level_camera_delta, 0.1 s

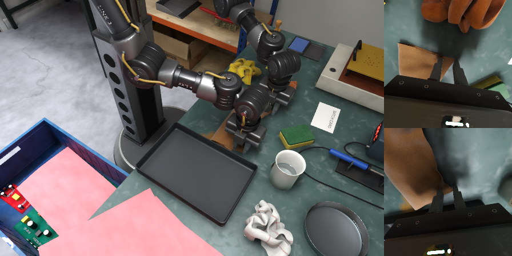R 158 727 482, 0 100 0, 82 0 -57, 24. L 279 726 647, 3 100 4, 82 0 -57, 26. Base. Camera 741, 0 79 61, 100 0 0

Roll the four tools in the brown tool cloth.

R500501500500500500501 L500502500500500500496 B500500500
